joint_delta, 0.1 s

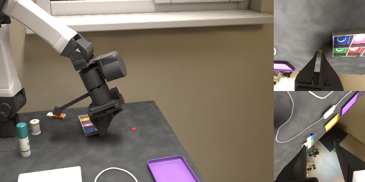R joints -36 -23 130 45 47 -6, 309 -341 135, 68 35 -64, 9 83 55, 75. L joints 15 -3 129 32 92 6, 340 226 29, 36 -6 -93, 15 99 0, 13. Camera 326 -575 516, 13 90 -41, 99 -14 1

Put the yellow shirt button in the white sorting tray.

L487468484547500505499
